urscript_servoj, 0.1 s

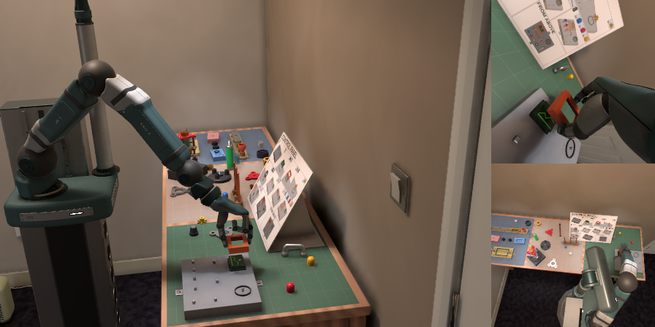R joints -68 37 106 -5 -31, 293 560 106, 35 2 -94, -4 100 1, 32, tips 15 15 124, 14 79 125, 6 45 63. Torso joints 656. Base. Camera 1631 442 867, -93 10 -36, 13 99 -4
servoj([-1.1843, 0.6538, 1.8470, -0.0931, -0.5494])
rq_move(171)
set_thumb([0.015, 0.015, 0.124])
set_index([0.014, 0.079, 0.125])
set_middle([0.006, 0.045, 0.063])
set_torso([0.656])
set_base([0.000, 0.000, 0.0000])

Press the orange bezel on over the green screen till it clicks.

servoj([-1.1829, 0.6697, 1.8651, -0.1217, -0.5531])
rq_move(210)
set_thumb([0.018, 0.050, 0.114])
set_index([0.019, 0.045, 0.116])
set_middle([0.006, 0.045, 0.064])
set_base([0.000, 0.000, -0.0001])
